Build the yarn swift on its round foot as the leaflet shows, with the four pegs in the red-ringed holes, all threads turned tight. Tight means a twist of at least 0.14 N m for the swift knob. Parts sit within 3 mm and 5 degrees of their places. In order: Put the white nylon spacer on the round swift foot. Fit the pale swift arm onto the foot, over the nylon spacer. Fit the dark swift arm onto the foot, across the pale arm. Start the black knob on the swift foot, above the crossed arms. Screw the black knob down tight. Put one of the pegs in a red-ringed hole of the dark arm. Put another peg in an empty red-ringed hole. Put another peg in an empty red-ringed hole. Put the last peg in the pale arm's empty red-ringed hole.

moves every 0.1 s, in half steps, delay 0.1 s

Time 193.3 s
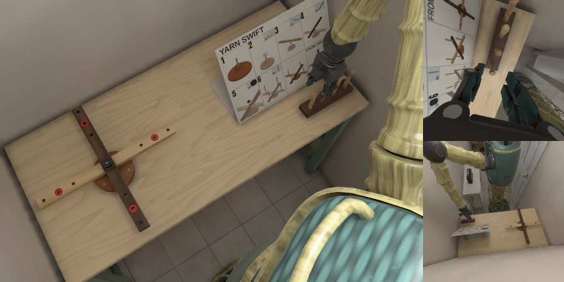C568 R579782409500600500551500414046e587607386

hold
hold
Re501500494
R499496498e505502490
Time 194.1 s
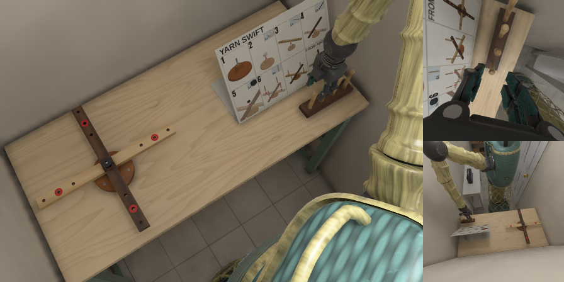C568 R579782409500600500551500414046e588607383

Re514506474
Re515508471
Re516510469
Re516512466
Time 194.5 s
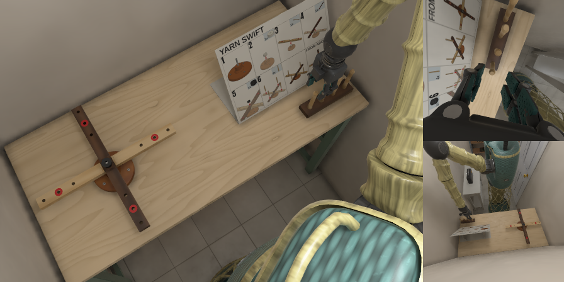C568 R579782409500600500551500414046e591609377

Re516512466
Re517514468
Re517514468
Re514514467
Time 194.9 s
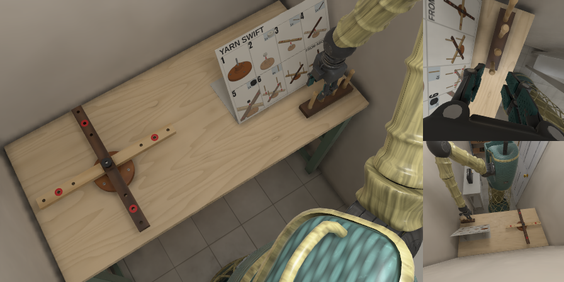C568 R579782409500600500551500414046e595611370

Re514516467
Re514516467
Re514516470
Re511514476
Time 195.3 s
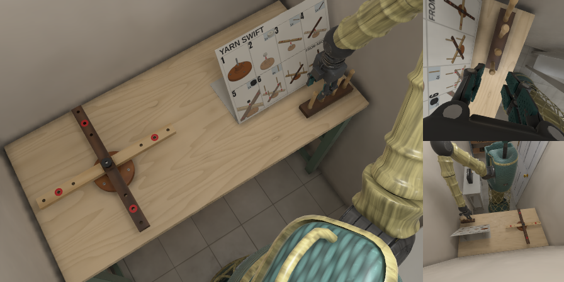C568 R579782409500600500551500414046e598615362

Re509512480
R500502500e506512484
Re506510487
hold
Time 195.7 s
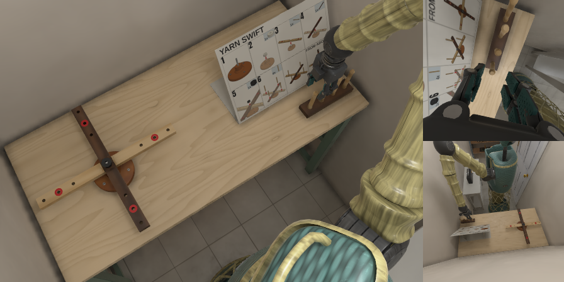C568 R579782409500600500551500414046e600617357

R499500498
hold
hold
R500502500500500500496
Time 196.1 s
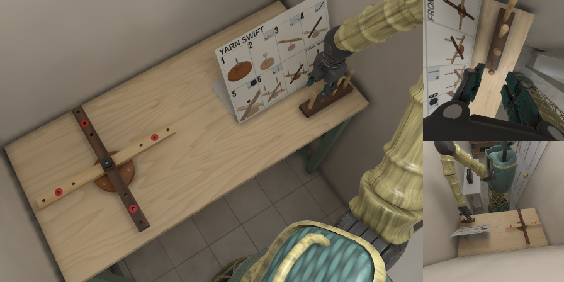C568 R579782409500600500551500414046e601618357

R498516501
R497534502500500500492
R498556504e481534545
R499570506500498500494e479544556
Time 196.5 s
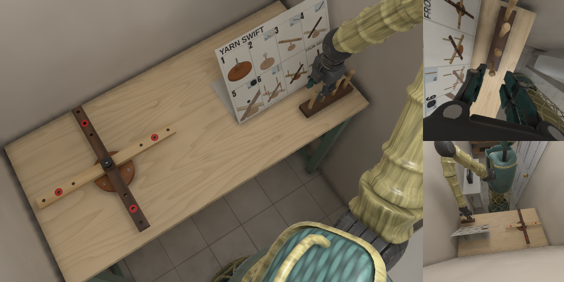C568 R579786409500600500551500414036e599620360

R499570503e476544556
R498560501e476540548
R497544499e482530535
R499528498e489520524
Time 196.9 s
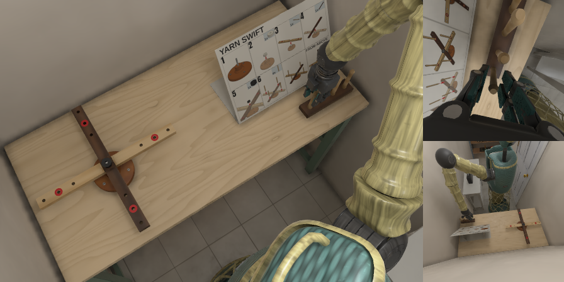C568 R579801410500600500552500414030e594630372

R501512497e495510510
Re498502504
hold
R499500498500500500480
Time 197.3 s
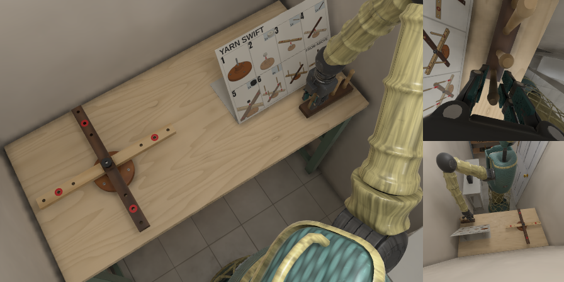C568 R579805410500600500552500414030e593632375

hold
hold
hold
hold
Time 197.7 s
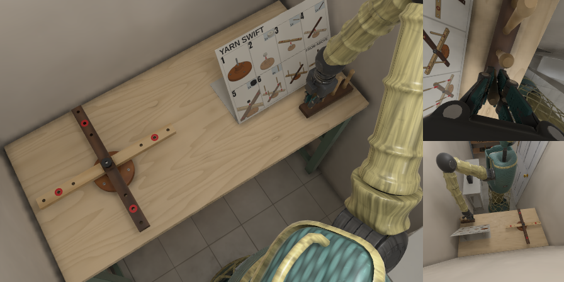C568 R579805410500600500552500415010e593632375

hold
R499476498
R496454498e514468463
R485444488e507462455
R469446477e491460456
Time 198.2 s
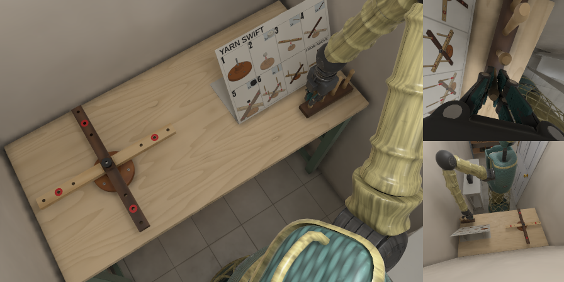C568 R579800410500600500552500415010e594629371

R442456466502498499500e465462463
R422470453499494498500e444468469
R412478445499490498500e433474474
R409484444500486500500e432478475
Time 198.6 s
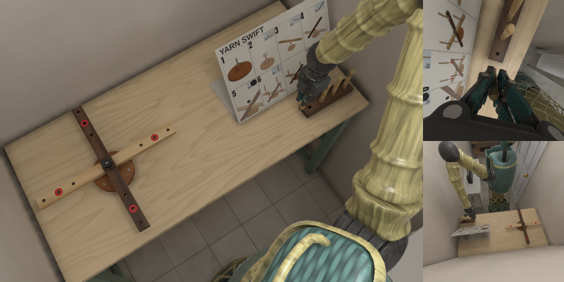C568 R567790402500600500554500416010e587621363

R410486441499484503500
R411488443498484501500
R409488444498484501500
R408488442498482501500
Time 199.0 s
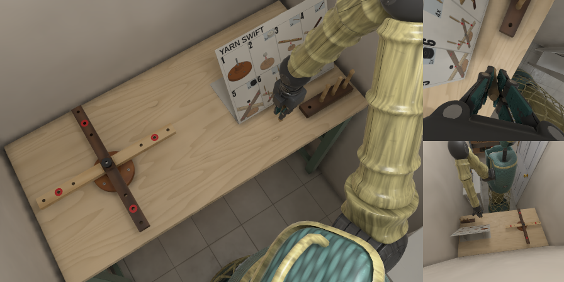C568 R548787390501600500563500422010e571616356

R409486444499482503500
R411486443499482503500e453490471
R410488441498484501500e453492471
R409488444498484501500e452494469
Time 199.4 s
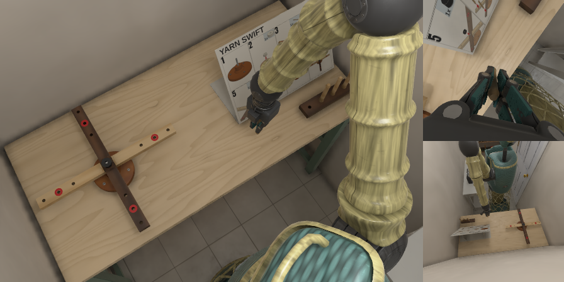C568 R529784378501600500572500431010e556613349

R408488445499482503500e454494470
R409486444499482503500e457494470
R408486442498482501500e458496472
R408488445498484501500e461498473
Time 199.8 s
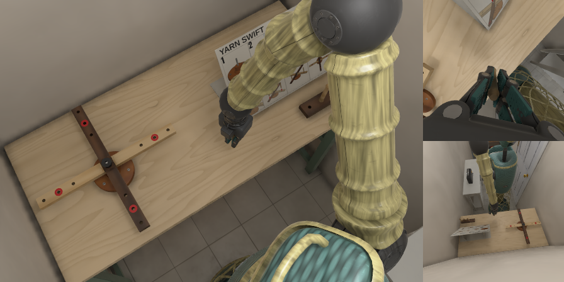C568 R509782365501600501581500441010e544611341

R407488444499484503500e461500473
R408486442499482503500
R409486444498482501500
R409488444498482501500
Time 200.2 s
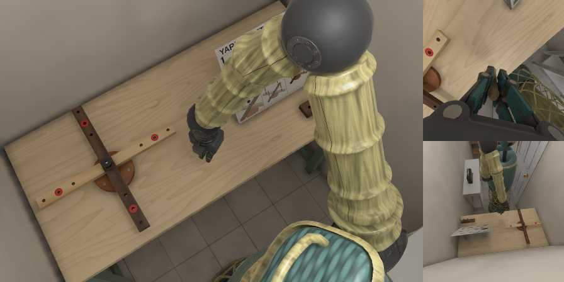C568 R490779353501600501588500452010e534611333

R409488444498482501500e465506479
R408486442499484503500e468508483
R409486444499484503500e466510481
R408486445498484501500
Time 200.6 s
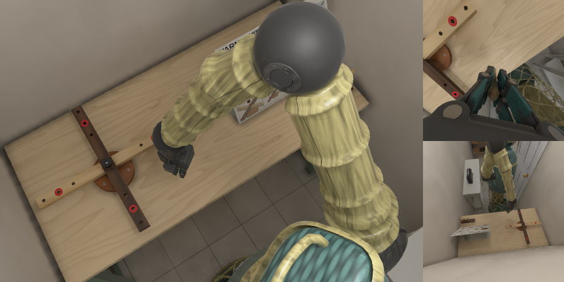C568 R470776340501600501593499464010e525612326

R408486445498484501500
R408488442498484501500
R411494443499488503500
R413500446499492503500e452522481
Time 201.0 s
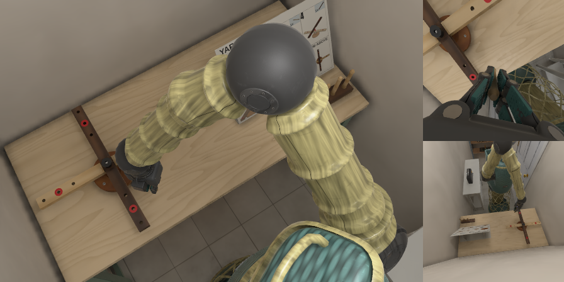C568 R451774328501600501597499475010e515615320

R430514457
R451528472e458530505
R477530486e472526520
R492524495e485518521
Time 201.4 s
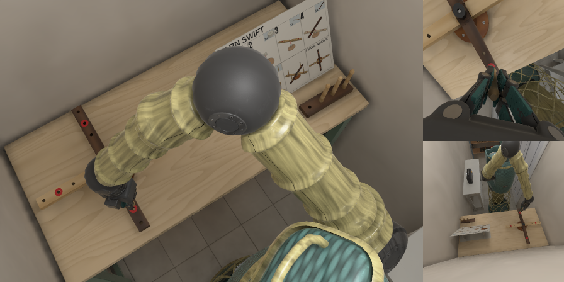C568 R436777318501600501598499479010e505621317

R500520500e490514518
R500518500e494512516
R500512500
hold
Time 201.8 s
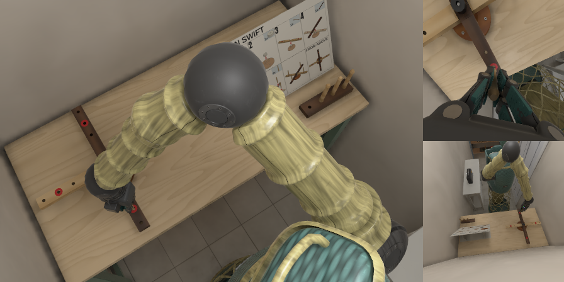C568 R435782318500600500598500479010e502624321

hold
hold
hold
R500504504
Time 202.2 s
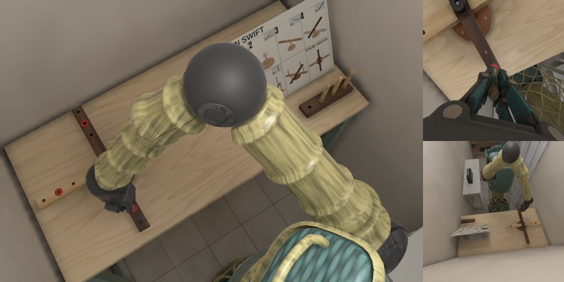C568 R435782318500600500598500479010e502624321

R502508506
R502512503
R500512500
R499512498e491508508
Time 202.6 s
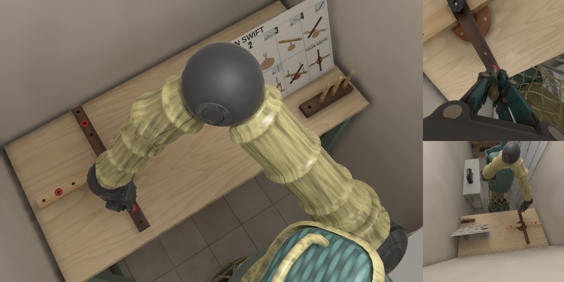C568 R435784319500600500598500479010e501625322

R499512498e495510515
R500508500e497506509
Re499502503
hold
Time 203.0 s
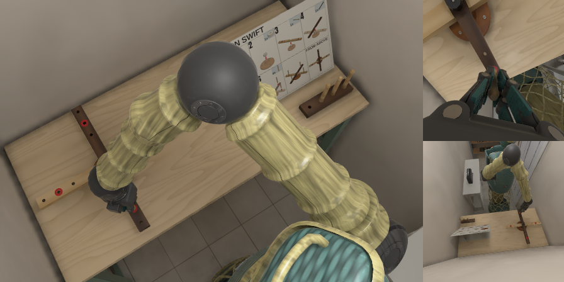C568 R435786319500600500598500479010e500627324

hold
hold
R500504500
R500508500
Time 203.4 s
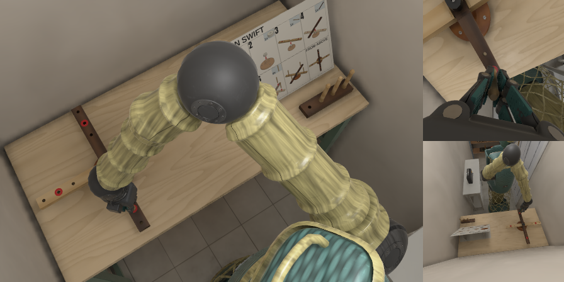C568 R435786319500600500598500479010e500627324

R500508500
R500508500
hold
hold
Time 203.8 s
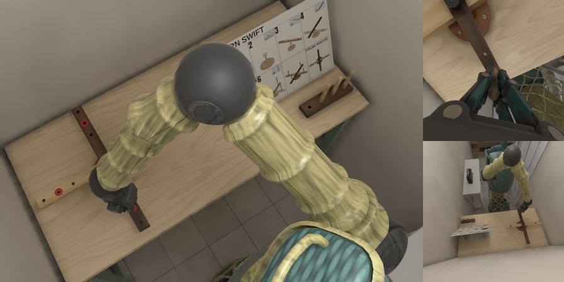C568 R435788319500600500598500479010e498628324

hold
R500500500500500500522
hold
hold
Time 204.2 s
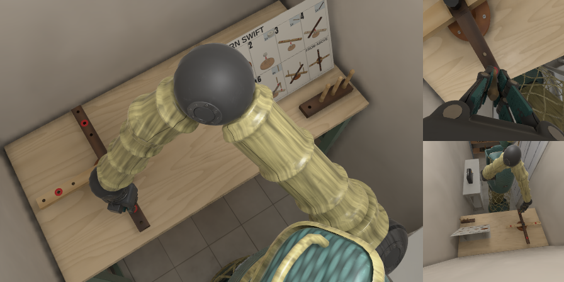C568 R435788319500600500598500479020e498628324

hold
hold
hold
hold
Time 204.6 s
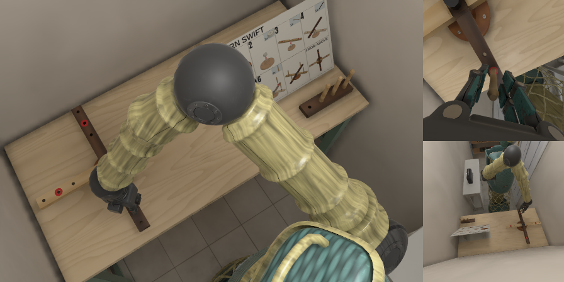C568 R435788319500600500598500479032e498628324

R502476499
R502448499
R508422502
R519410504500500500503e574452507
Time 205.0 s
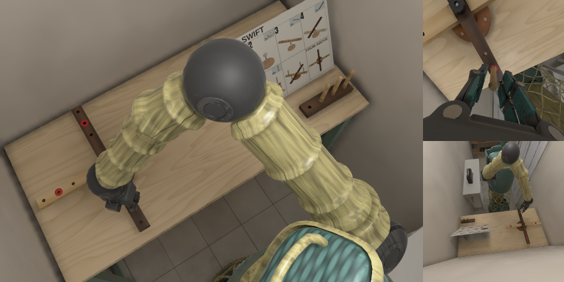C568 R435781319500600500598500479032e502625323

R544414512500504500500
R568432521499506498500
R587458528499510498500
R598482530500512500500e576468508
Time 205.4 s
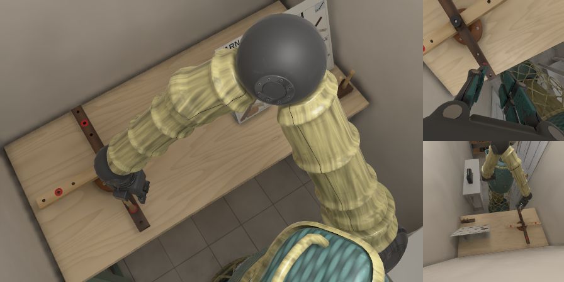C568 R446764322500600500597500475035e520614324

R600500533500514500500e567474512
R600508538499516498500e559480510
R596510543499516498503e555484508
R594510547501514497500e554486510
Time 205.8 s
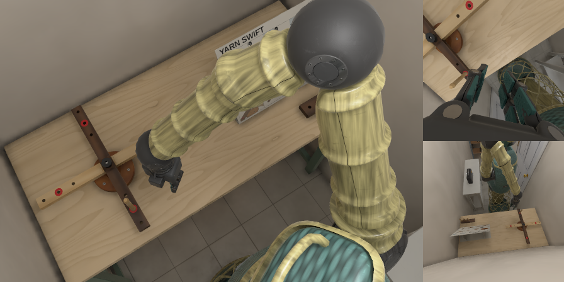C568 R468764330499600500594500465035e536607326

R595510551501514497500e554488513
R592510555502516499500e552490514
R592510558502516499500e552492514
R590510559502516499500e552496514
